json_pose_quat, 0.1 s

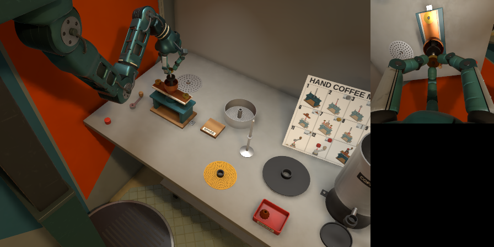R 511 92 1007, 2 -1 -100, -82 58 -2, 20, tips 0 -17 152, 17 10 152, -15 9 152. Base. Camera -157 -611 1774, 48 45 -75, 67 -74 -2
{"arm": {"position": [0.511, 0.092, 1.007], "rotation": [0.006, -0.460, 0.888, -0.009], "gripper": 0.020, "thumb": [0.000, -0.017, 0.152], "index": [0.017, 0.010, 0.152], "middle": [-0.015, 0.009, 0.152]}, "base": [0.000, 0.000, 0.000]}

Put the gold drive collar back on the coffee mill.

{"arm": {"position": [0.511, 0.092, 1.001], "gripper": 0.005, "thumb": [0.000, -0.008, 0.148], "index": [0.005, 0.003, 0.146], "middle": [-0.004, 0.002, 0.146]}}
